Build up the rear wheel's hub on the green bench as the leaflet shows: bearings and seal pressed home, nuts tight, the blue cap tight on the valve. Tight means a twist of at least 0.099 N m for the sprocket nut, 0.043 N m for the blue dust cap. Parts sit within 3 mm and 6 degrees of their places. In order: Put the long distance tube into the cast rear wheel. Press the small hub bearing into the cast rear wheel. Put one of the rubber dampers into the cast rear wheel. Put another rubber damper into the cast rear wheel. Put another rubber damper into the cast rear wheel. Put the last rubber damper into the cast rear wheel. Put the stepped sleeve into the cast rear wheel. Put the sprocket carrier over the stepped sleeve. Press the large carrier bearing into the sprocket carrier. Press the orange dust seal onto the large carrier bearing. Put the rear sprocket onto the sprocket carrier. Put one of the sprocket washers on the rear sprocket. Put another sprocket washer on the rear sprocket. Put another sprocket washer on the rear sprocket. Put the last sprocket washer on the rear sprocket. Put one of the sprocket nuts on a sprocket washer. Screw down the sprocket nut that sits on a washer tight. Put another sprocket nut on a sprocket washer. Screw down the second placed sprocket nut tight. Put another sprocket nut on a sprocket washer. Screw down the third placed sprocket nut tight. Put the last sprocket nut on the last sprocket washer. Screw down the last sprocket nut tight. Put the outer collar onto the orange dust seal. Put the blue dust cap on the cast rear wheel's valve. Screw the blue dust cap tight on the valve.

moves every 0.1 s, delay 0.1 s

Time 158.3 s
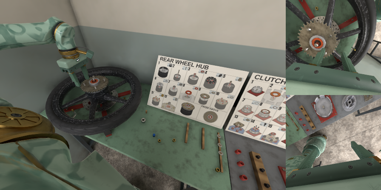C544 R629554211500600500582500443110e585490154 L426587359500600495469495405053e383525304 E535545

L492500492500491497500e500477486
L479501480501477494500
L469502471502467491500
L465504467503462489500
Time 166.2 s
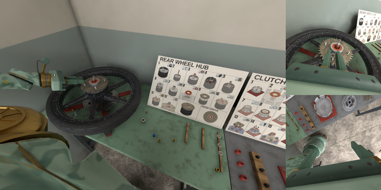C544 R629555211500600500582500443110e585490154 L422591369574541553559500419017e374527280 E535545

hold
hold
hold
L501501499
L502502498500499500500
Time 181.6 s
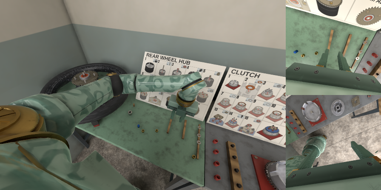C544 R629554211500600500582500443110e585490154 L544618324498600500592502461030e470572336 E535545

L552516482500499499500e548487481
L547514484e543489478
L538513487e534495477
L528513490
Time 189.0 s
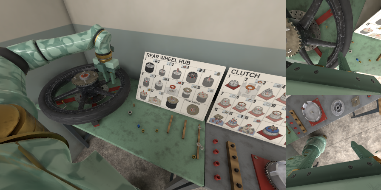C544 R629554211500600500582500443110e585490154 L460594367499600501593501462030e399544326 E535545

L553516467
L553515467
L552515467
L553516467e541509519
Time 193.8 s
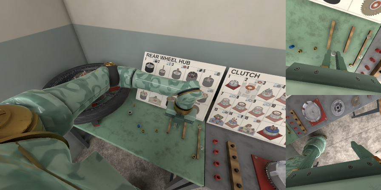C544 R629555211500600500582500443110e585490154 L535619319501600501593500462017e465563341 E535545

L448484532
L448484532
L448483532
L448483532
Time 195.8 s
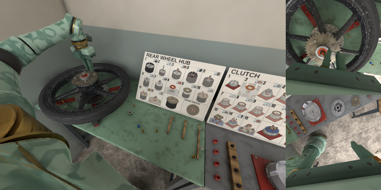C544 R629554211500600500582500443110e586490154 L423588391501600499593499462017e396543324 E535545

L472512517
L484511510
L492509505
L497505502
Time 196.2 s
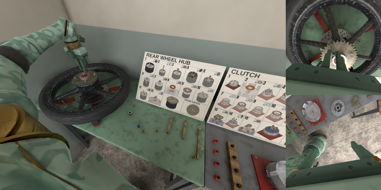C544 R629554211500600500582500443110e586490154 L410592398501600500593499462017e399543327 E535545

hold
L500500500
hold
hold
L500502500
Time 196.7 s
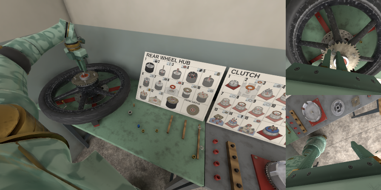C544 R629554211500600500582500443110e585490154 L409594399500600500593500462017e400544327 E535545

L501504500
L501503500
L500502500
L499502500
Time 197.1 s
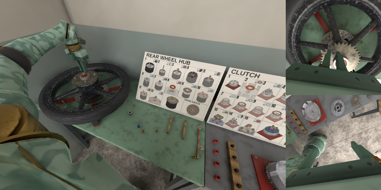C544 R629554211500600500582500443110e585490154 L410595399500600500593500462017e400544327 E535545

L499503500
L500502500
L500502500
hold
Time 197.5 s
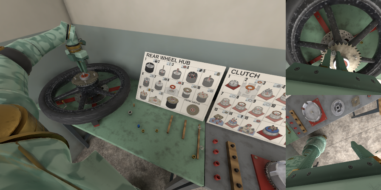C544 R629555211500600500582500443110e585490154 L410596399500600500593500462017e400544328 E535545

hold
hold
L500502500
L500505500
L500504500
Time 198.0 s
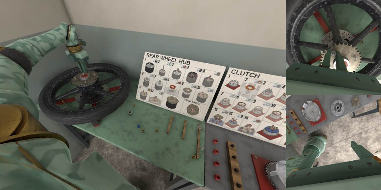C544 R629555211500600500582500443110e585490154 L410597399500600500593500462017e400545328 E535545

L500501500500500500510
L500500500500500500507
hold
hold
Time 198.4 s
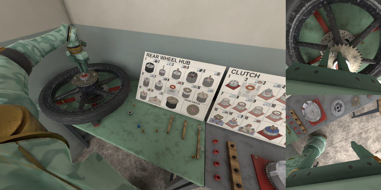C544 R629554211500600500582500443110e585490154 L410598399500600500593500462024e400545327 E535545

L500498499
L500493499
L502487499500500500506
L510481495
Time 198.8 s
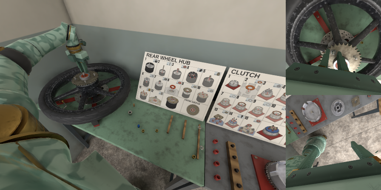C544 R629554211500600500582500443110e585490154 L410596399500600500593500462028e400545327 E535545

L521478490
L536482484
L548489479
L554497476
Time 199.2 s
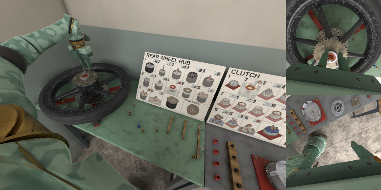C544 R629554211500600500582500443110e586490154 L422588394500600500593500462030e398543326 E535545

L556503474
L555507474e505498505
L556510474e510500508
L555512474
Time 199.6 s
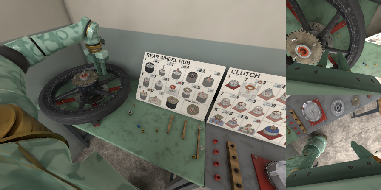C544 R629554211500600500582500443110e585490154 L445590382499600501593501462030e399543327 E535545

L555515474
L555515475
L555515475
L555516474
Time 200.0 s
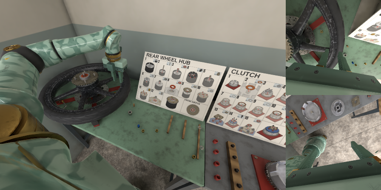C544 R629554211500600500582500443110e585490154 L469596371499600500593501462030e407545332 E535545

L554515474
L554515475
L554515475
L554515474
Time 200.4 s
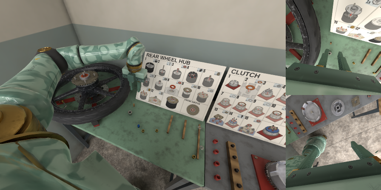C544 R629554211500600500582500443110e585490154 L493603360499600500593501462030e422550340 E535545

L554514475
L554515475
L554515475
L553514475
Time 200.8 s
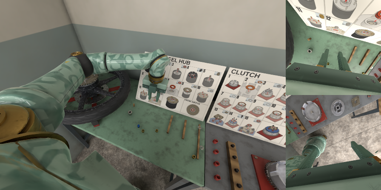C544 R629554211500600500582500443110e585490154 L517610349499600500593501462030e442555344 E535545

L553515475
L554515475
L553515475
L553515475
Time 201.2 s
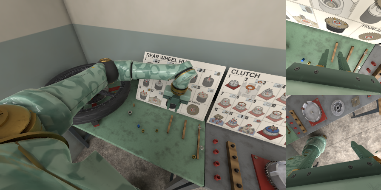C544 R629554211500600500582500443110e585490154 L541616338499600499593501462030e466560341 E535545

L553514476
L550513477
L545513480
L536513484
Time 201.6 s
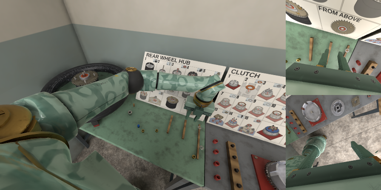C544 R629554211500600500582500443110e585490154 L563622327499600499593501462030e489563331 E535545

L528512488
L516510494
L507508498501500499500
L502505500
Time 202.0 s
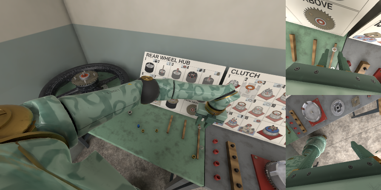C544 R629554211500600500582500443110e585490154 L574628322499600499593501462030e502565320 E535545

hold
hold
hold
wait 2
L500506500
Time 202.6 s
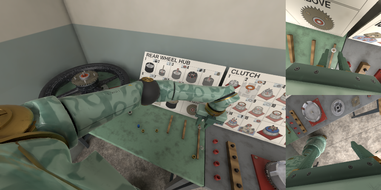C544 R629554211500600500582500443110e585490154 L574629322500600500593500462030e502566319 E535545

L501512499
L501512499
L500510500500501500495
L500506500
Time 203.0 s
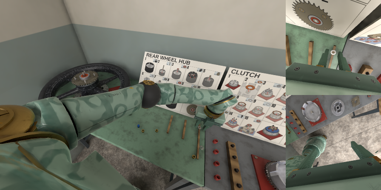C544 R629554211500600500582500443110e585490154 L574633322500600500593500462030e503568318 E535545

hold
hold
L499500500501499499485
hold
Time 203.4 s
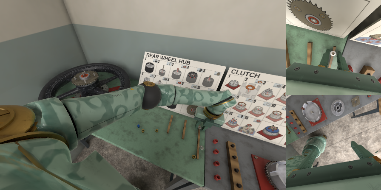C544 R629554211500600500582500443110e585490154 L575634322500600500592500462017e503568317 E535545

L499499500500500500500
L500500499
L500499499
L500493499
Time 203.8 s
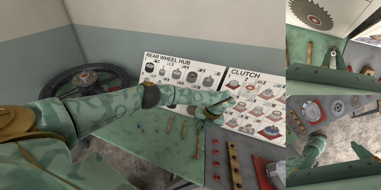C544 R629554211500600500582500443110e585490154 L574634322500600500593500462017e503569318 E535545

L498487501
L491483504
L481481508
L468482515
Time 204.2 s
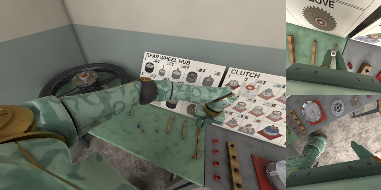C544 R629554211500600500582500443110e585490154 L572628323500600501593500462017e500566321 E535545

L456484521499500501500
L449485523
L447485524e448495526
L446484525
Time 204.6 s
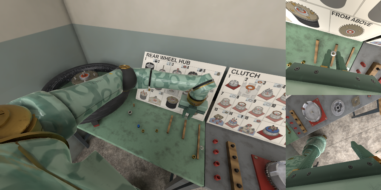C544 R629554211500600500582500443110e585490154 L553621332501600501593500462017e483563334 E535545

L446484525
L447484524
L447485524
L446484525
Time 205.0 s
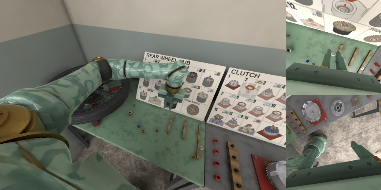C544 R629555211500600500582500443110e585490154 L530615343500600501593500462017e460559342 E535545

L446483526
L446484525
L446484525
L447484525
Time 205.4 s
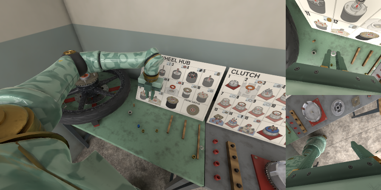C544 R629555211500600500582500443110e585490154 L506608354500600501593500462017e437554343 E535545

L446484525
L446484525
L446484525
L448484524
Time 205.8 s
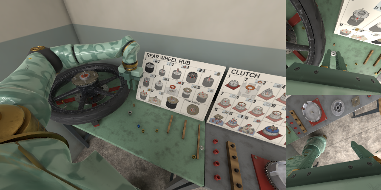C544 R629555211500600500582500443110e586490154 L483601366500600500593500462017e418548338 E535545

L447484524
L447484524
L447485525
L447486525
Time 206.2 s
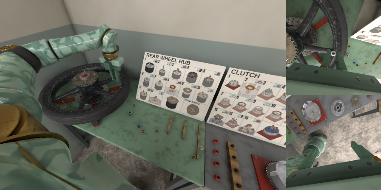C544 R629555211500600500582500443110e586490154 L460594377500600500592500462017e405545331 E535545

L447487525
L450491523
L455497521
L463504517
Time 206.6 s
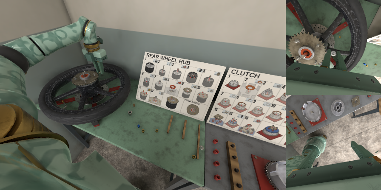C544 R629554211500600500582500443110e586490154 L438589387501600500592499462017e399543327 E535545

L473509513
L484510508
L492508503
L497505501
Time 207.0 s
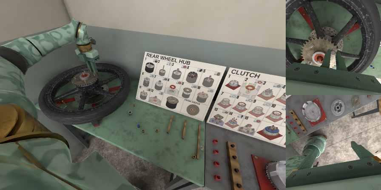C544 R629554211500600500582500443110e586490154 L427593392500600500593500462017e398543326 E535545

hold
hold
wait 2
L500501499
L500503498
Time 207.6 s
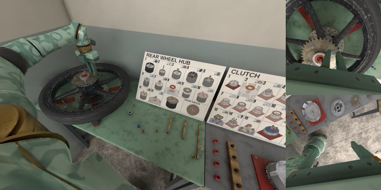C544 R629555211500600500582500443110e585490154 L427594392500600500593500462017e398544326 E535545

L500503498
L500502499
L500502499
L500502499
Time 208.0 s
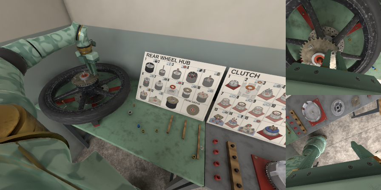C544 R629554211500600500582500443110e585490154 L427595392500600500593500462017e397544325 E535545

L500502500
L500503500
hold
hold
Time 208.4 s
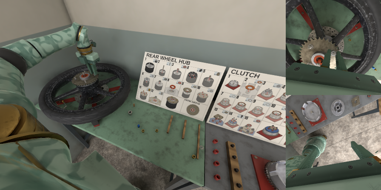C544 R629555212500600500582500443110e585490154 L427596392500600500593500462017e397544326 E535545

L499502500
L498502500
L498502499
L499502499
L501501499
L502500499
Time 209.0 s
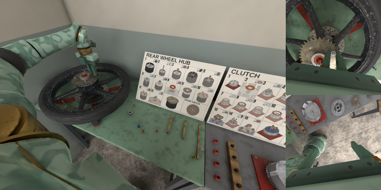C544 R629554211500600500582500443110e586490154 L427596392500600500593500462017e397544325 E535545

L502499500
L502499501
L501499502
hold
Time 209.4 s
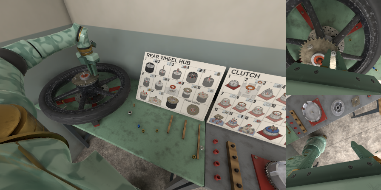C544 R629554211500600500582500443110e586490154 L427596392500600500593500462017e398544326 E535545

L500499501
L500499500
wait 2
L501500500
L501501500
hold
L500501500
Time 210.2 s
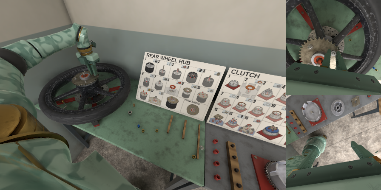C544 R629554211500600500582500443110e586490154 L427597392500600500593500462017e397544326 E535545

hold
hold
L500502499
L500504499
